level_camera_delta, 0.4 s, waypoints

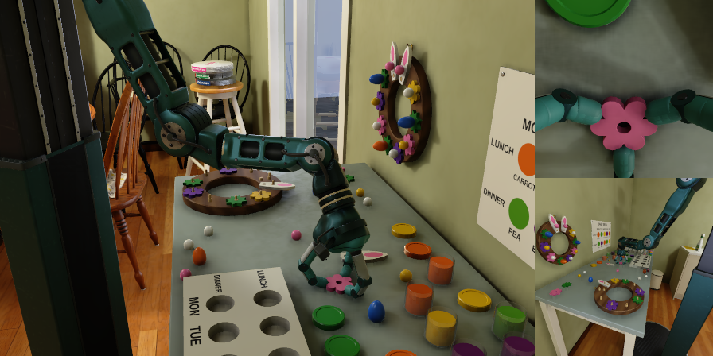R 121 523 770, 0 100 0, -52 0 85, 40, tips 0 -28 137, 24 14 137, -24 14 137. Base. Camera 521, -1 37 93, 100 2 0

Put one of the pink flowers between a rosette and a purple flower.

R500484500501501500484t500504498i495498497m505497497 B500500500
